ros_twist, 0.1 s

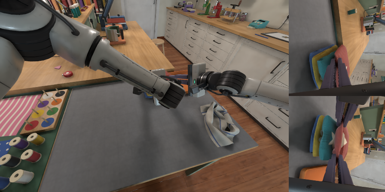R 602 -143 925, 74 47 -48, 49 13 86, 7. L 574 -32 924, 85 15 -50, 49 13 86, 8. Base. Head 0 46. Camera 151 0 1259, 70 0 -72, 0 -100 0

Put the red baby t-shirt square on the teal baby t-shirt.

right_twist: {linear: {x: -0.013, y: -0.004, z: -0.001}, angular: {x: 0.00, y: -0.04, z: 0.00}}
right_gripper: {position: 0.007}
left_twist: {linear: {x: -0.013, y: -0.005, z: -0.001}, angular: {x: 0.00, y: 0.00, z: 0.00}}
left_gripper: {position: 0.005}
cmd_vel: {linear: {x: 0.000, y: 0.000}, angular: {z: 0.00}}
head: {pan: 0.00, tilt: 0.00}
